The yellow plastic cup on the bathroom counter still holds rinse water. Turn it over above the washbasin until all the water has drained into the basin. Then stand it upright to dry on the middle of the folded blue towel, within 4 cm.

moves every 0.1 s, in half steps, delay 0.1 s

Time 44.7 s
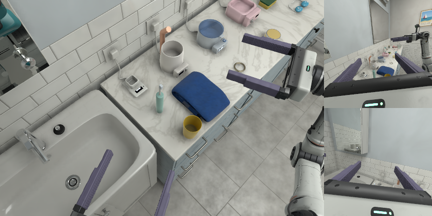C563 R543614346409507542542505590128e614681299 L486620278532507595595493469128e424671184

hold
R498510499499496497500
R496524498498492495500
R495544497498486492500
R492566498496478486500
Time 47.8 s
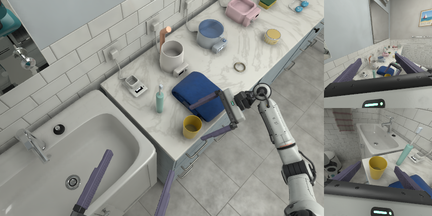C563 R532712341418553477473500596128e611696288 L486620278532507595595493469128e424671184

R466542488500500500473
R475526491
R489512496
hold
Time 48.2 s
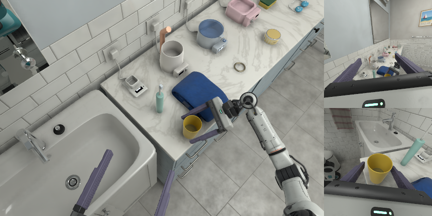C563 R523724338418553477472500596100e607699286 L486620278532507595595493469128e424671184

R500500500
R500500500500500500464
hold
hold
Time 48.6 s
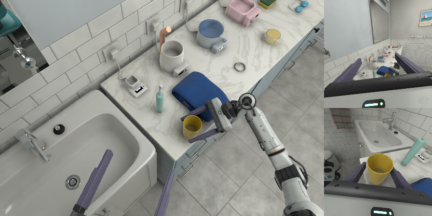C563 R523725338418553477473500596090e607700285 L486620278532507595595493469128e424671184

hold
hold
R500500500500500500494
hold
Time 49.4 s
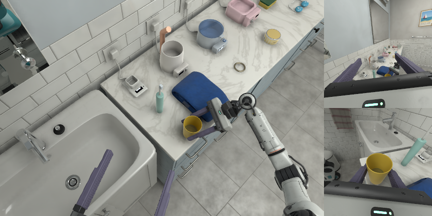C563 R522724338418553477473500596068e607699286 L486620278532507595595493469128e424671184

R464448482500496500500
R443452471500494500500
R426456464500494500500
R415464460500494500500e456508514
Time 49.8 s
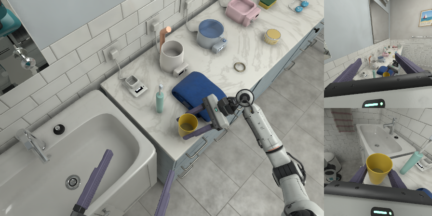C563 R515713334419553474470500595068e605699289 L486620278532507595595493469128e424671184

R410472457499494502500e446510511
R409478454499492502500e444508510
R411482455502492501500e443506512
R410486457502494501500e440504510
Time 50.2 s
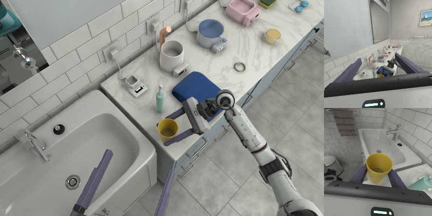C563 R495707324421553470465501594068e593700292 L486620278532507595595493469128e424671184

R410488457499494502500e434502507
R409490454499492502500e431500505
R409490454500492500500e429498504
R411492455500494500500e428496502
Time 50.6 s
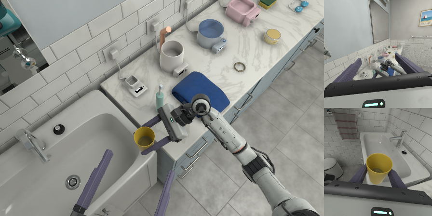C563 R477704316422553466460500592068e579700294 L486620278532507595595493469128e424671184

R411494455500494500500e429492497
R408494456500494500500e428488494
R408496456502494501500e426486493
R411496455502492501500e426484489
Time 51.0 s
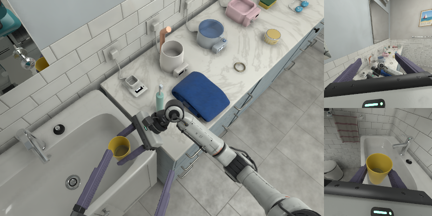C563 R456703306425553461455501589068e562698294 L486620278532507595595493469128e424671184

R414496457499492502500
R423498462499494502500
R432500469502496501500
R451498477
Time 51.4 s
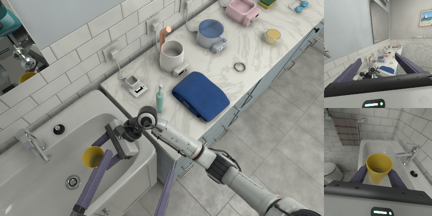C563 R434702295427553456449500586068e546693292 L486620278531507595595493469128e424671184

R469498485500498500500
R486500492
hold
hold
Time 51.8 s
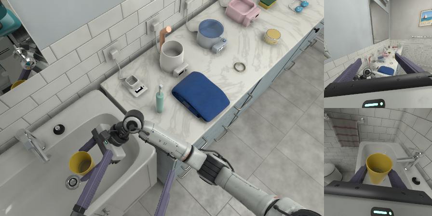C563 R426702291428553455447500585068e539690291 L486620278532507595595493469128e424671184

hold
hold
hold
R499498502489508496500
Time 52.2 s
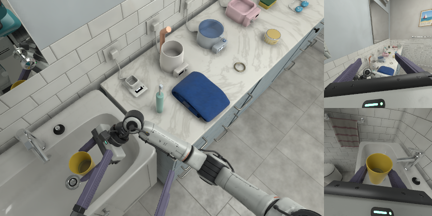C563 R427702291428553455447500585068e539690291 L486620278532507595595493469128e424671184

R499498502475516491500
R499498497459524487500
R499496497445530483500e501518478
R499494497434534479500
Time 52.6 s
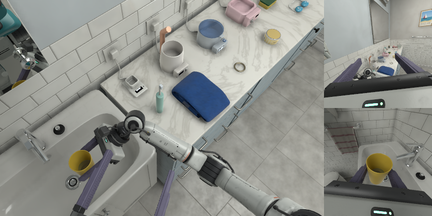C563 R426702291426549454458519589068e540692289 L486620278532507595595493469128e424671184

R498496499429536475500
R496496498429532475500
R498496499431528476500
R498494499439524478500e495514479
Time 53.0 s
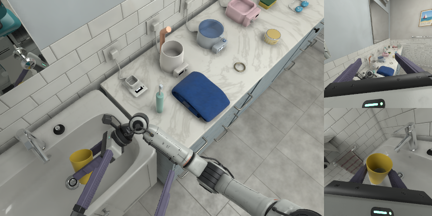C563 R426701291422539451484563576068e540695285 L486620278532507595595493469128e424671184

R498496499449520481500
R498498499454516484500
R500496500456514485500
R500496500459512484500
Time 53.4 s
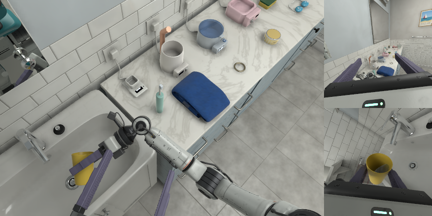C563 R426700291418528450509592538068e539698281 L486620278532507595595493469128e424671184

R500496500459510484500
R500496500457510483500
R500498500456510485500
R498498499454510484500e493504484
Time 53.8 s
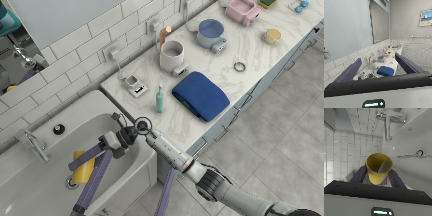C563 R426700290417521448523597504068e539699279 L486620278532507595595493469128e424671184

R498496499451510482500
R499496497442508477500
R500496500430508473500
R500494500424506472500
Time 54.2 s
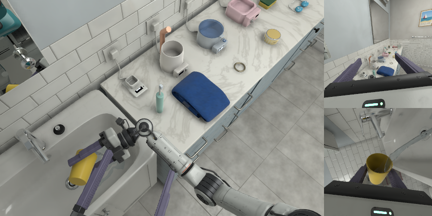C563 R425699290416513448535587464068e538700276 L486620278532507595595493469128e424671184

R500496500422504471500e490502485
R500496500427502471500
R500496500433500472500
R500496500450500479500
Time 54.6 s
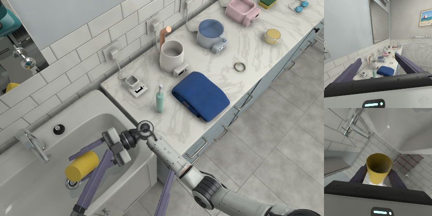C563 R425698290415500447548543423068e536700274 L486620278532507595595493469128e424671184

R500496500467500486500
R500498500483500493500
hold
hold
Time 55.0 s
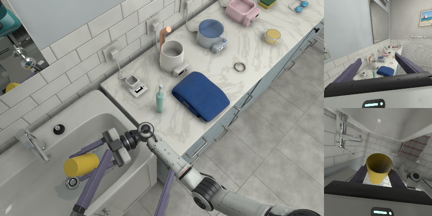C563 R425697290415495448551514415068e536700273 L486620278532507595595493469128e424671184

hold
R500500500500500500500
hold
hold
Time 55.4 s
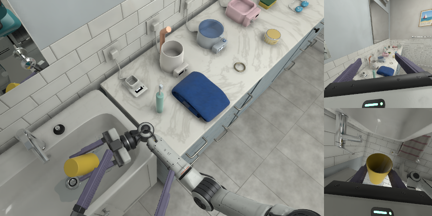C563 R425697290415495448551514415068e536700273 L486620278532507595595493469128e424671184

R500500500513500505500
R500502500530500512500
R500504500548500520500
R500504500566500525500e503500504
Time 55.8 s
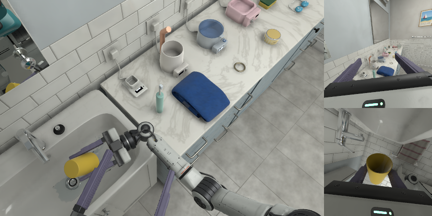C563 R425697290415497447550525417068e536700274 L486620278532507595595493469128e424671184

R502504501578498529500
R502504501583496532500
R504504502583492532500
R505506503583490532500
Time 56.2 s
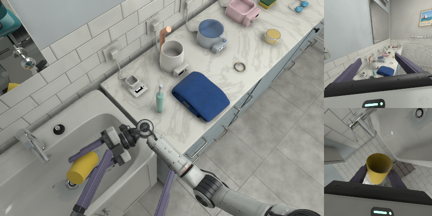C563 R426698290415509448540576448068e538700276 L486620278532507595595493469128e424671184

R505506503585486533500e507496513
R507506504585482533500
R509504505584480530500
R513504505582478529500
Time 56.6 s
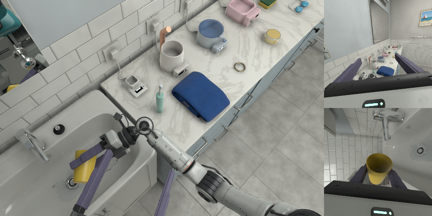C563 R427699291417521449523597502068e540699279 L486620278532507595595493469128e424671184

R515504506582474529500e512494520
R519504511582472529500e513494521
R536504518581470527500e528496527
R556504526579470523500e544502531
